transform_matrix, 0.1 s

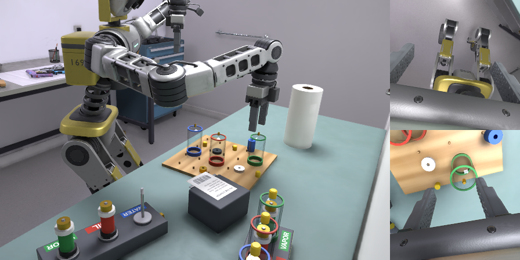R 510 -303 143, -1 0 -100, 56 83 -1, 58. L 255 115 287, 0 0 -100, 0 -100 0, 110. Base. Camera 311 -1145 476, 2 92 -39, 100 0 5
right matrix: -0.832 0.555 -0.008 0.510 0.555 0.832 -0.005 -0.303 0.004 -0.008 -1.000 0.143; gripper: 0.058
left matrix: 1.000 0.000 0.000 0.255 0.000 -1.000 0.000 0.115 0.000 0.000 -1.000 0.287; gripper: 0.110
base: 0.000 0.000 0.000

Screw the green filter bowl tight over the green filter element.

right matrix: -0.901 0.435 0.000 0.520 0.435 0.901 0.002 -0.294 0.001 0.001 -1.000 0.132
left matrix: 1.000 0.000 -0.001 0.255 0.000 -1.000 -0.001 0.115 -0.001 0.001 -1.000 0.287
